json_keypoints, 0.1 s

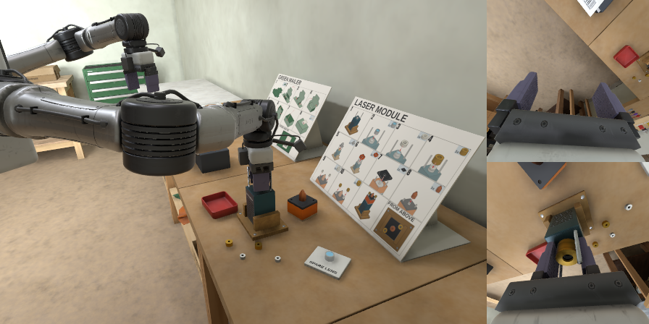R 432 -531 126, 0 0 -100, -67 -74 0, 34. L 441 -80 330, 0 0 -100, 0 -100 0, 94. Base. Camera -128 -963 495, 69 60 -40, 63 -77 -6
{"right": {"points": [432.2, -531.2, 246.2, 450.2, -510.8, 126.2, 413.5, -550.9, 126.2]}, "left": {"points": [440.9, -80.1, 450.3, 440.9, -137.1, 330.2, 440.9, -23.1, 330.3]}, "base": [0.0, 0.0, 0.000]}

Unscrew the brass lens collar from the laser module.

{"right": {"points": [433.3, -531.1, 246.2, 452.8, -502.2, 126.2, 413.1, -559.5, 126.2]}, "left": {"points": [441.2, -80.4, 450.4, 441.3, -137.4, 330.4, 441.2, -23.4, 330.4]}}
